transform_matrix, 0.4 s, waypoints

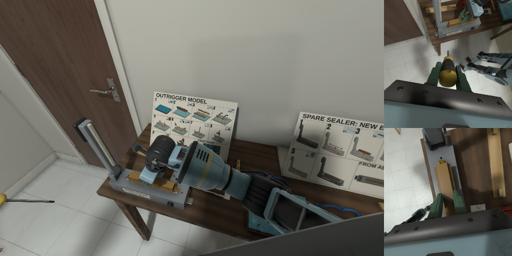R 459 96 101, 18 37 -91, 90 -43 0, 25. L 316 390 352, 27 -39 -88, -82 -57 0, 33. Base. Head -10 41. Camera 108 -15 642, 74 -14 -66, -18 -98 0
right matrix: 0.392 0.902 0.181 0.459 0.824 -0.432 0.367 0.096 0.410 0.005 -0.912 0.101; gripper: 0.025
left matrix: 0.501 -0.822 0.271 0.316 -0.724 -0.570 -0.388 0.390 0.474 -0.002 -0.881 0.352; gripper: 0.033
base: 0.000 0.000 0.000
head: -0.182 0.715

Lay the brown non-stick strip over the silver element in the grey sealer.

right matrix: 0.393 0.902 0.181 0.459 0.824 -0.432 0.367 0.096 0.409 0.005 -0.912 0.089; gripper: 0.000
left matrix: 0.501 -0.822 0.272 0.316 -0.724 -0.570 -0.389 0.390 0.474 -0.002 -0.880 0.353; gripper: 0.000
head: -0.183 0.714
